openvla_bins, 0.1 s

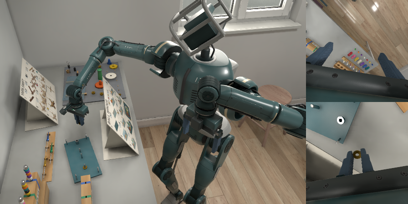R -400 111 1533, -2 78 63, -90 -29 33, 19. L 158 125 941, -2 78 63, 71 45 -54, 110. Base. Camera 1932, 2 -78 -63

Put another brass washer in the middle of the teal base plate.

131 139 114 128 128 128 2 128 128 128 128 128 128 255 128 128 128
